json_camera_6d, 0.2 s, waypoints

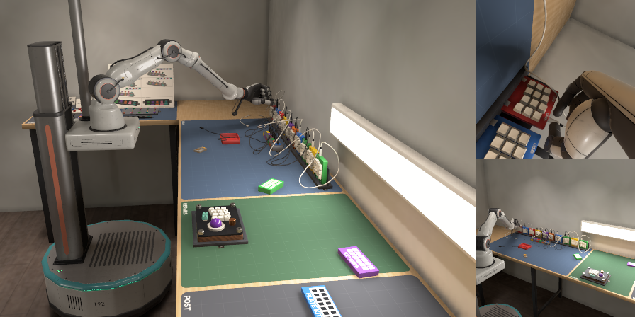R 211 -315 2402, 97 26 0, 10 -35 93, 4, tips 23 48 155, 26 84 157, 9 62 95, -14 60 81, -31 57 75. Base. Camera 659, 1 -94 -35
{"arm": {"position": [0.211, -0.315, 2.402], "rotation": [-0.242, 0.899, 0.366, 0.099, -0.352, 0.931], "gripper": 0.004, "thumb": [0.023, 0.048, 0.155], "index": [0.026, 0.084, 0.157], "middle": [0.009, 0.062, 0.095], "ring": [-0.014, 0.060, 0.081], "little": [-0.031, 0.057, 0.075]}, "base": [0.000, 0.000, 0.000]}

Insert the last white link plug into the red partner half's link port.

{"arm": {"position": [0.196, -0.322, 2.400], "rotation": [-0.242, 0.899, 0.365, 0.100, -0.351, 0.931], "gripper": 0.002, "thumb": [0.024, 0.048, 0.155], "index": [0.025, 0.084, 0.157], "middle": [0.009, 0.061, 0.101], "ring": [-0.014, 0.057, 0.089], "little": [-0.030, 0.056, 0.078]}, "base": [0.000, 0.000, 0.000]}
